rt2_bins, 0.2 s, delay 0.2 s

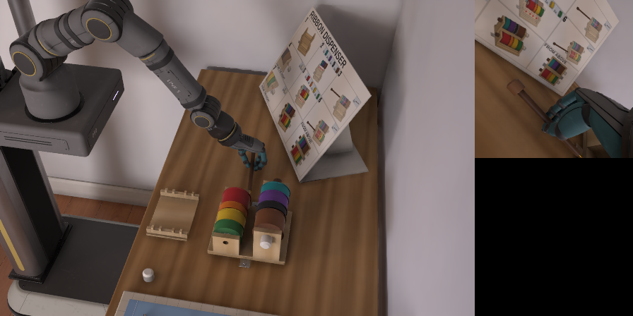R 580 0 19, 4 4 -100, 100 6 4, 6, tips 12 28 105, 18 46 106, 3 48 106. Base. Camera 721 -986 1024, -13 70 -70, 98 18 0

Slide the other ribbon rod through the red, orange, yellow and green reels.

0 124 125 133 127 109 123 255 128 128 128 128 128 128 128 128 128 128 128 128
